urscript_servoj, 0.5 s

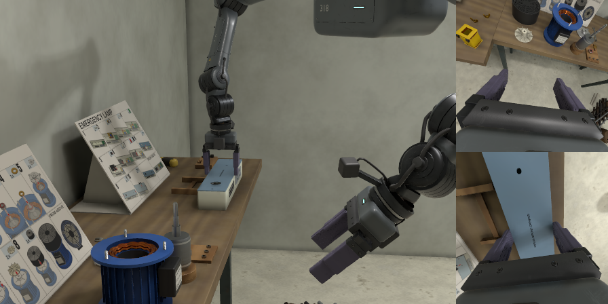R joints 55 82 -119 108 -27 -20 49, 193 -464 890, 0 0 -100, -82 57 0, 82. L joints -8 65 -10 85 -41 15 -134, 466 462 1011, 54 -48 -69, -58 -81 11, 94. Torso joints 630. Base. Camera 974 1170 1383, -43 -87 -23, -90 44 -2
servoj([0.9514, 1.4357, -2.0838, 1.8818, -0.4757, -0.3565, 0.8619]) # right
rq_move(32) # right
servoj([-0.1436, 1.1421, -0.1701, 1.4814, -0.7121, 0.2539, -2.3446]) # left
rq_move(0) # left
set_torso([0.630])
set_base([0.000, 0.000, 0.0000])

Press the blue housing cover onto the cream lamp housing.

servoj([0.9512, 1.4385, -2.0790, 1.8863, -0.4837, -0.3674, 0.8553]) # right
rq_move(0) # right
servoj([-0.1465, 1.1448, -0.1660, 1.4859, -0.7127, 0.2534, -2.3409]) # left
set_torso([0.629])
set_base([0.000, 0.000, 0.0001])
